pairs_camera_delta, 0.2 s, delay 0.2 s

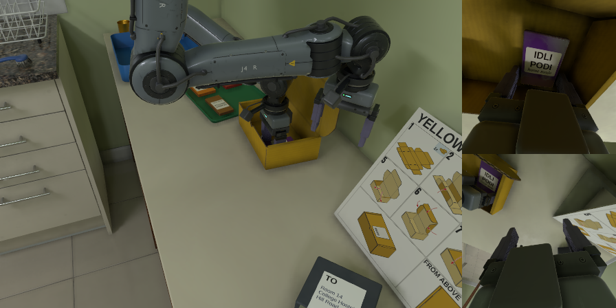R 233 -49 791, -1 72 70, 88 34 -34, 94. L 118 -22 1043, 1 78 63, 29 60 -75, 79. Base. Camera 1461, -1 -78 -63

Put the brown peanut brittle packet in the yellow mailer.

R: position x=+0 y=+0 z=+0 | L: position x=-11 y=-81 z=-45 rotation rx=+0.0 ry=+3.8 rz=+2.8 grip=-6 | base forward=+0 left=+0 turn_left=+0.0
